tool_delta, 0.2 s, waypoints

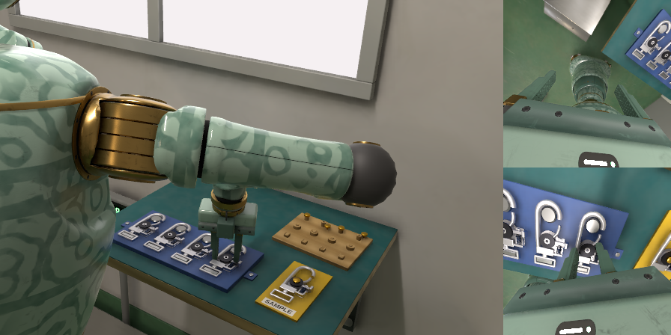R -18 595 846, -1 99 12, 100 2 -7, 33. L -416 430 900, 0 100 0, 98 0 -20, 110. Camera 629, 2 42 91, 100 -6 0

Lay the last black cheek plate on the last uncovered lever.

R501500497500500500500 L500500500500500501500
